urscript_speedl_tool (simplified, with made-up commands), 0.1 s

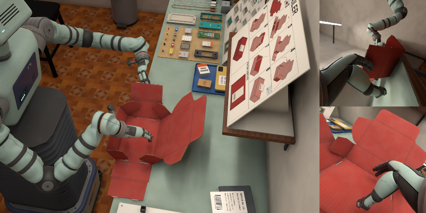R -89 1087 762, 8 94 33, 99 -3 -16, 80, tips 12 -6 103, 18 90 104, 1 83 107. L -57 1065 1016, 37 70 -61, 12 62 78, 57, tips 13 -4 104, 18 -75 105, 4 -74 106. Base. Camera 1935, 0 76 64, 100 1 0

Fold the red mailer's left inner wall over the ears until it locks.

right: speedl(in_tool([0.010, 0.000, -0.096, 0.00, 0.69, 0.02]), a=5)
right: rq_move(1)
right: set_thumb([0.000, 0.000, 0.000])
right: set_index([0.000, 0.000, 0.000])
right: set_middle([0.011, 0.015, -0.008])
left: speedl(in_tool([0.004, -0.002, -0.004, 0.00, 0.00, 0.00]), a=5)
left: rq_move(73)
left: set_thumb([0.000, 0.000, 0.000])
left: set_index([0.000, 0.000, 0.000])
left: set_middle([0.000, 0.000, 0.000])
set_base([0.000, 0.000, 0.00])
